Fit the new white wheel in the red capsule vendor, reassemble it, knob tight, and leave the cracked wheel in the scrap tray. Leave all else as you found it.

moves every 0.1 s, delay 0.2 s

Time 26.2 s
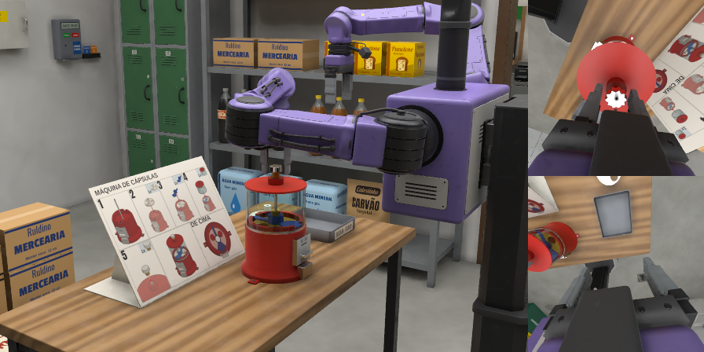C514 R553563713500600500554500584094e635508697 L506600646500600500403500524047e491554564

L501500500500500500460
L500500500500500500460
L500500500500500500460
L501500500500500500490
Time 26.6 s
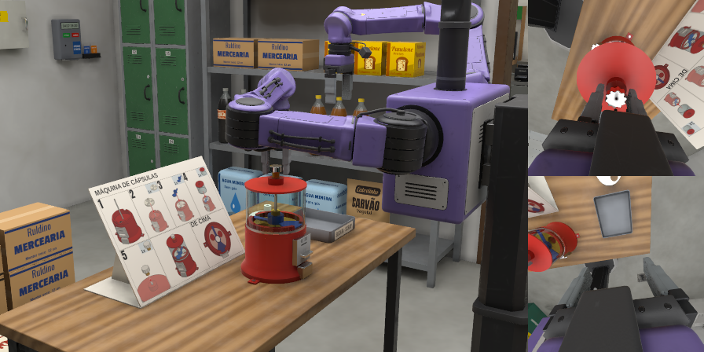C514 R553563713500600500554500584094e635508697 L506600646500600500403500526033e491554564

L501500500500500500490
L501500500500500500490
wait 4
L501500500500478500500
L501500500500456500500e501486498
L501500500500440500500
L501500500500437500500e502481496
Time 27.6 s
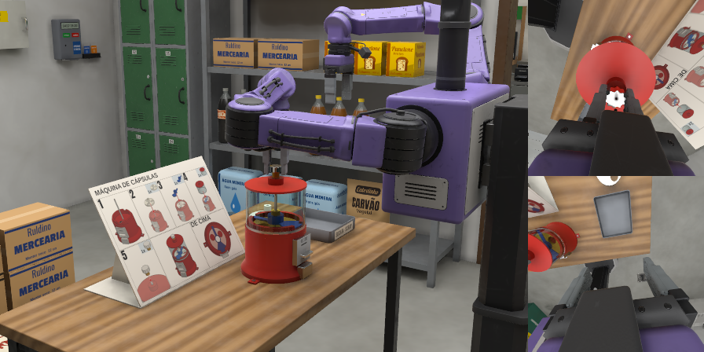C514 R553563713500600500554500584094e635508697 L506600646500600499402500521033e491553564

L501500500500436500500
L501500500500436500500
L501500500500436500500e505477498
L501500500500436500500
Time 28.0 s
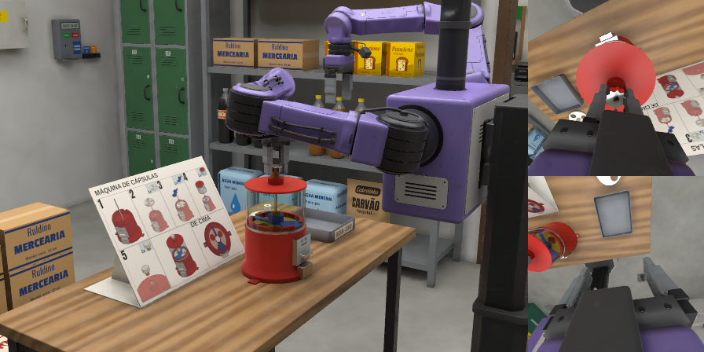C514 R553563713500600500554500584094e635508697 L506600646500600499414500449033e492546564

L501500500500436500500
L501500500500436500500e508477500
L501500500500437500500
L501500500500437500500e510479501
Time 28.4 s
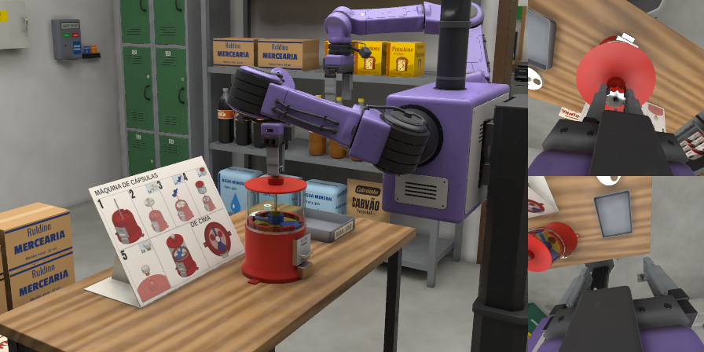C514 R553563713500600500554500584094e635508697 L506600646501600500476500403033e494537564

L501500499500437500500
L501500499500436500500e512478503
L501500499500436500500
L501500499500437500500
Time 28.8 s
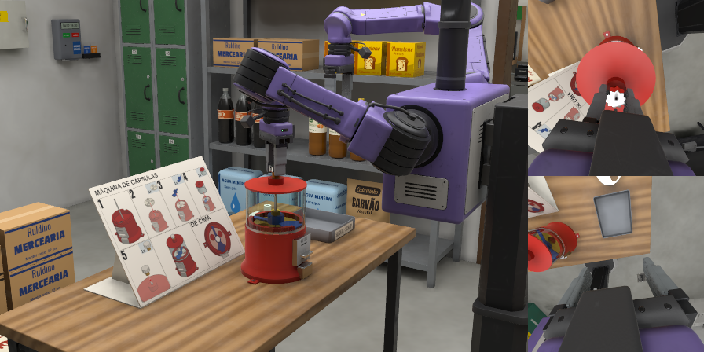C514 R553563713500600500554500584094e635508697 L506600646501600500552500414033e498529564

L501500499500437500500e517477506
L501500499500437500500
L501500499500436500500e519479508
L501500499499436500500
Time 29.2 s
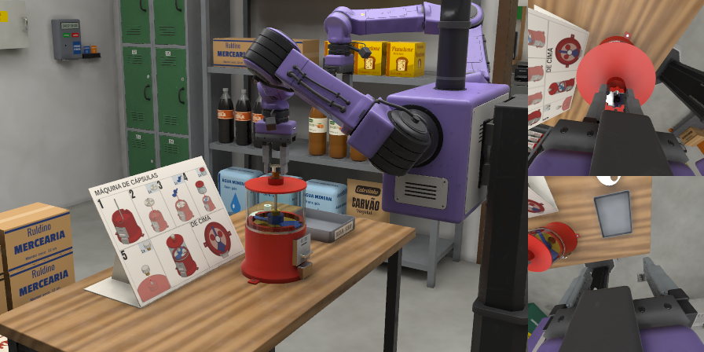C514 R553563713500600500554500584094e635508697 L506600646500600501597500476033e503521566

L501500499499436500500e522480510
L501500499500437500500
L501500499500437500500
L501500499499437500500e527484512
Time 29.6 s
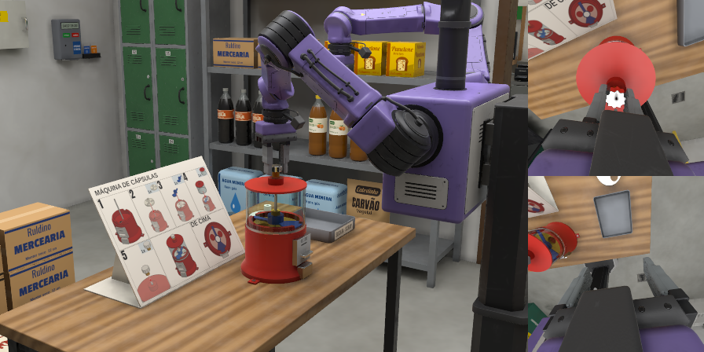C514 R553563713500600500554500584094e635508697 L506600646500600501580500560033e513511569

L501500499499437500500
L501500499500437500500
L501500499500437500500e528488514
L501500499500436500500
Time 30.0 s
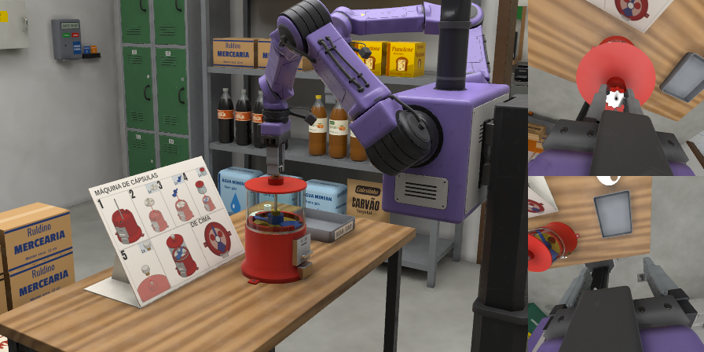C514 R553563713500600500554500584094e635508697 L506600646500600500524500597033e520507572

L501500499500436500500
L501500499500437500500
L501500500500437500500e527497514
L501500500500440500500
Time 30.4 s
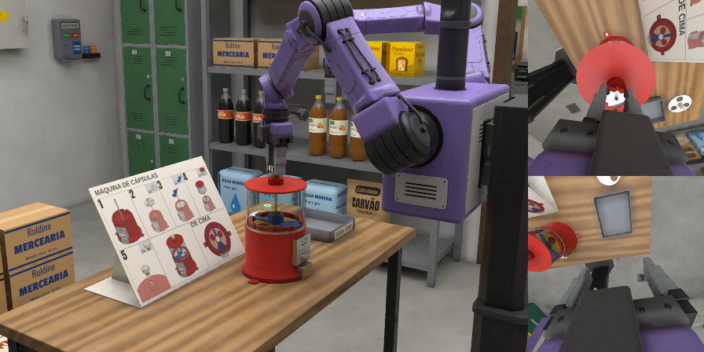C514 R553563713500600500554500584094e635508697 L506600646500600500448500585033e531503577

L501500500500458500500
hold
hold
hold
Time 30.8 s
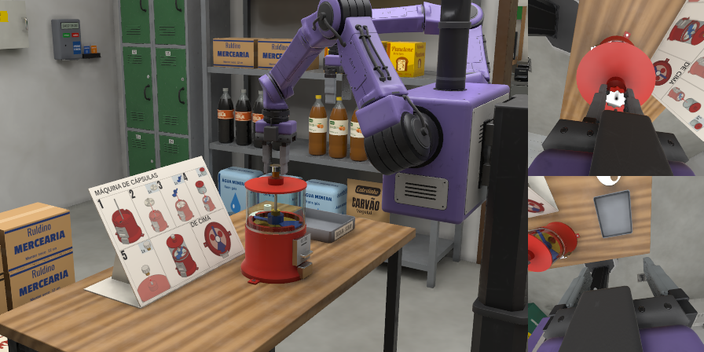C514 R553563713500600500554500584094e635508697 L506600646500600500405500531033e540502582

hold
L501500500500500500514
hold
hold
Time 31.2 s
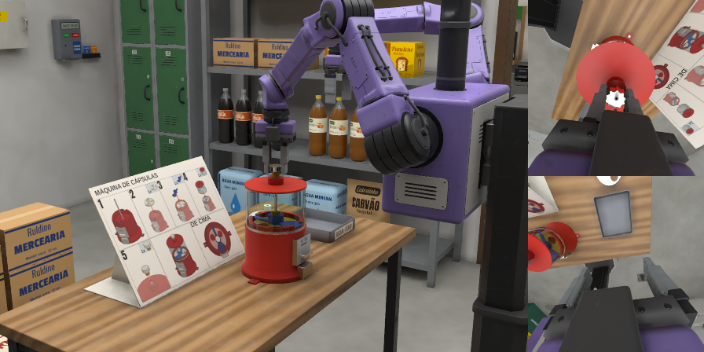C514 R553563713500600500554500584094e635508697 L506600646500600500403500526033e540502582

hold
L500500499500512500500
L500500499500534500500
L500500500500553500500
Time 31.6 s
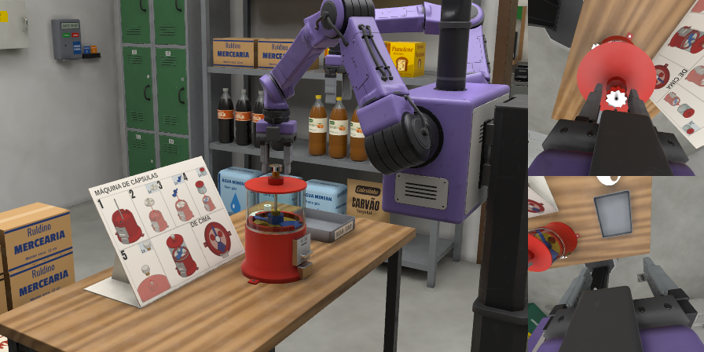C514 R553563713500600500554500584094e635508697 L506600646500600500404500526047e540502583

L500500500500563500500e470503485
L499499500500565500500
L499500500500565500500
L500500500500565500500
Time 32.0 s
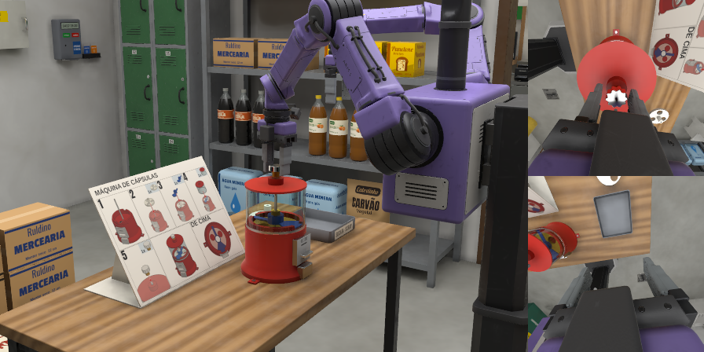C514 R553563713500600500554500584094e635508697 L507600646499600500437500578047e534503579

L500500500500565500500e469512485
L500500500500565500500
L500500500500565500500
L500500500500565500500e472518487
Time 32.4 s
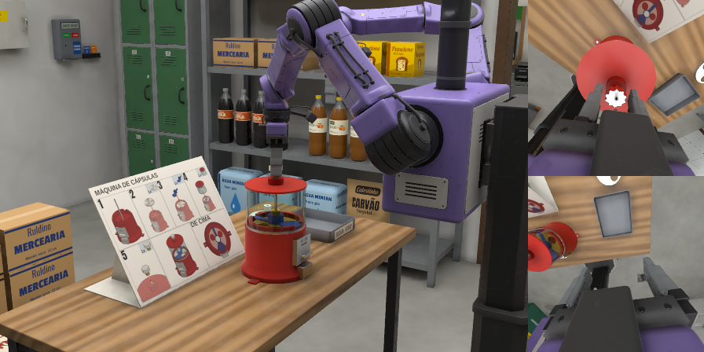C514 R553563713500600500554500584094e635508697 L506600646499600500513500599047e523505574

L500500499500565500500
L500500499500565500500
L500500500499565500500e476522491
L500500500500565500500
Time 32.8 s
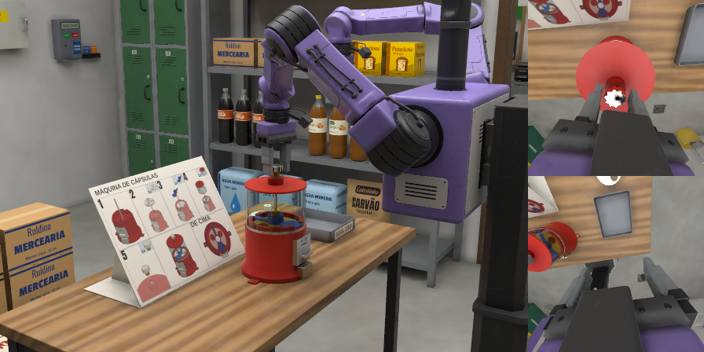C514 R553563713500600500554500584094e635508697 L506600646500600501581500559047e513511569

L500500500500565500500
L500500500500565500500e480524493
L500500500500565500500
L500500500500565500500
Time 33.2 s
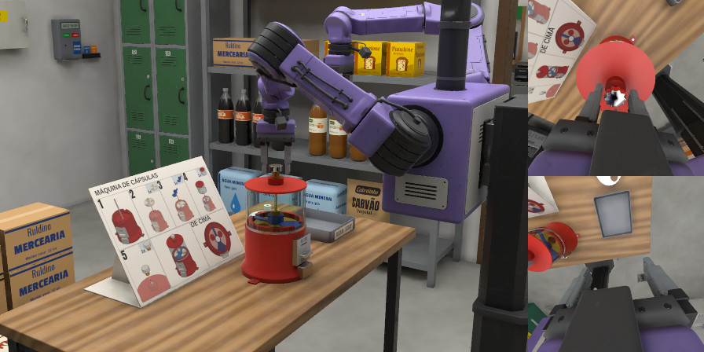C514 R553563713500600500554500584094e635508697 L506600646500600500598500482047e505519566

L500500500500565500500e485525496
L500500500500565500500
L500500500500565500500
L500501500500565500500e489526497
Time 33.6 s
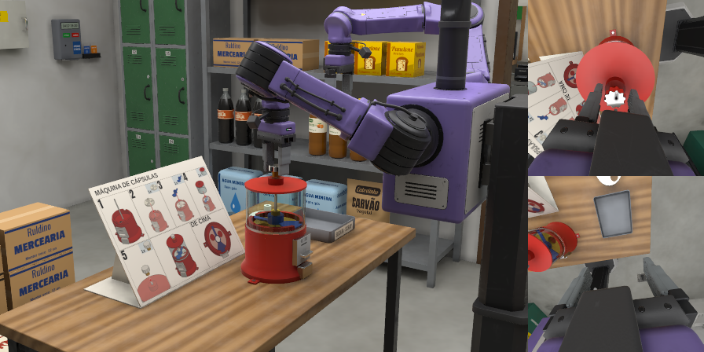C514 R553563713500600500554500584094e635508697 L506600646501600500555500417047e499527564

L500500500500565500500
L500500499500565500500
L500500500500565500500e493523499
L500501500501565500500
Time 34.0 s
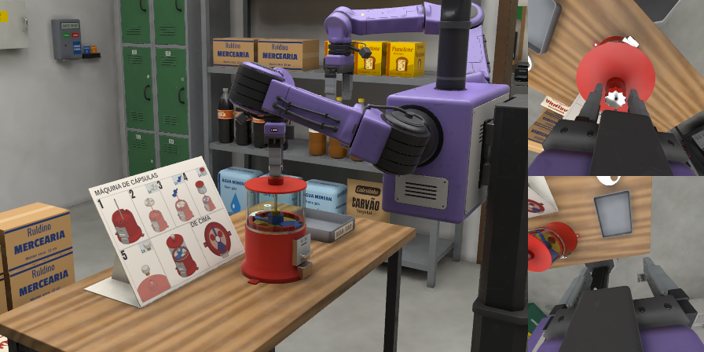C514 R553563713500600500554500584094e635508697 L506600646501600500478500402047e495537564

L500501500501565500500e494525501
L500500500500553500500
L500500499500532500500
hold
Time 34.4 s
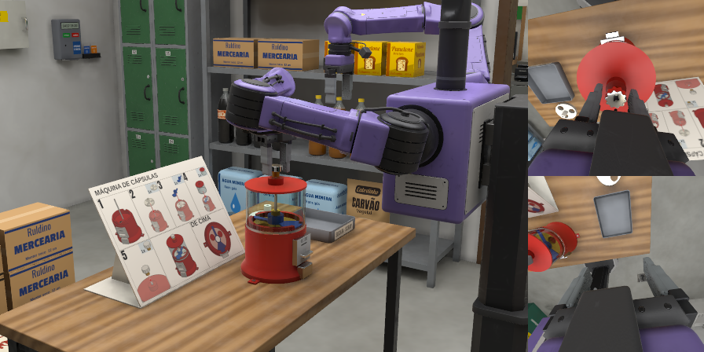C514 R553563713500600500554500584094e635508697 L506600646500600500411500454047e492546563

hold
L500500500500500500460
L500500500500500500460
L500500500500500500466
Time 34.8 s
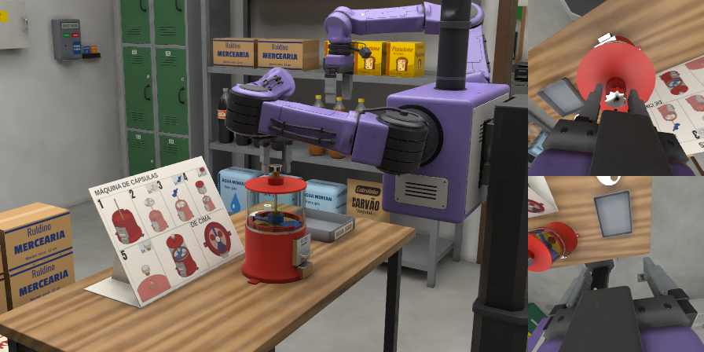C514 R553563713500600500554500584094e635508697 L506600646500600500407500464045e492547563

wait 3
L500500500500477500500e501494500
L501500500500455500500
L500500500500439500500e505478500
L500500500500436500500e506477500
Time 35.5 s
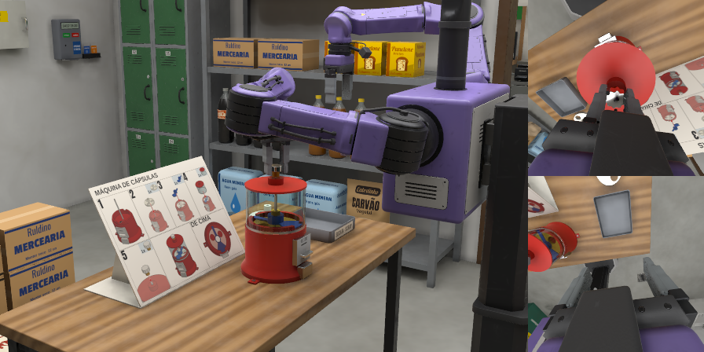C514 R553563713500600500554500584094e635508697 L506600646501600500409500459033e492547563

L500500500500435500500
L500500500500434500500e508477501
L500500500500434500500
L500500500500434500500e510477502
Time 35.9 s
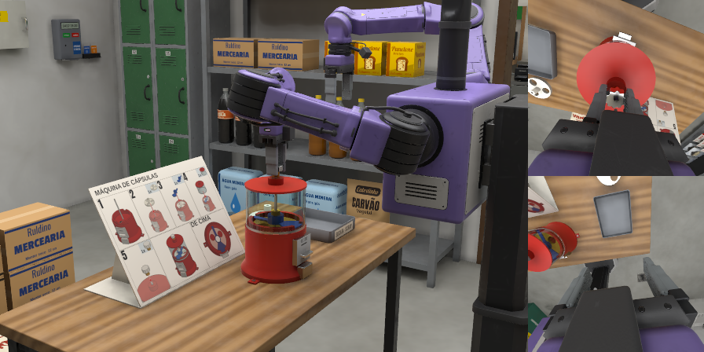C514 R553563713500600500554500584094e635508697 L506600646500600500463500407033e494539563

L500500499500435500500
L500500499500435500500e512477503
L500500499500435500500
L500500499500435500500e514477505
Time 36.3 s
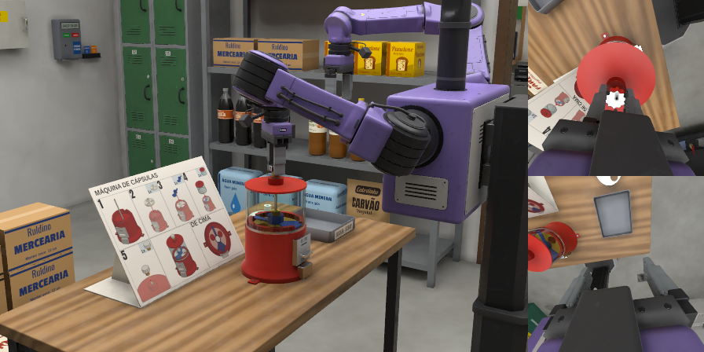C514 R553563713500600500554500584094e635508697 L506600646500600501542500409033e497530564

L500500499500435500500
L501500499500434500500e517477506
L501500499500434500500
L501500499500435499500
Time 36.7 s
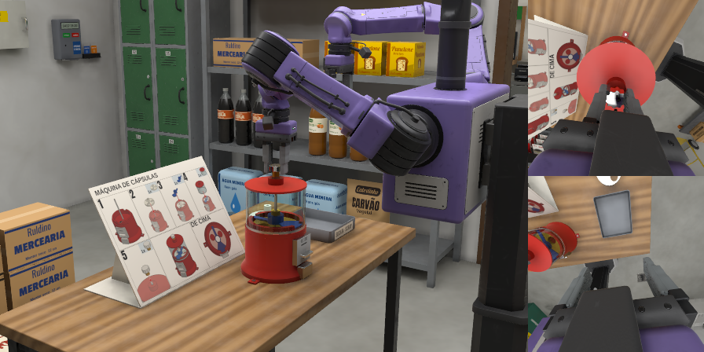C514 R553563713500600500554500584094e635508697 L506600646500600501594500467033e503522565

L501500499500435500500e523479509
L501500499500435500500
L501500499500435500500
L502500499500435500500e527482512
